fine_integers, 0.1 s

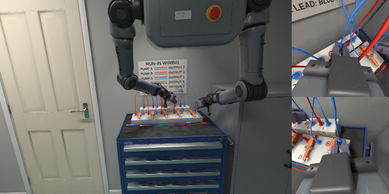R 527 -214 89, 79 28 -55, 33 -94 -2, 13. L 604 -55 123, 61 -56 -57, -67 -74 0, 12. Base. Camera -602 157 463, 97 2 -23, 1 -100 -5
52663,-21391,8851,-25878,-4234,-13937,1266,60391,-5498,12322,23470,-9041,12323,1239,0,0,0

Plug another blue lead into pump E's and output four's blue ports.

52559,-21405,8257,-25932,-4240,-13865,30,60341,-5431,11852,23504,-9050,12301,0,-4,19,2
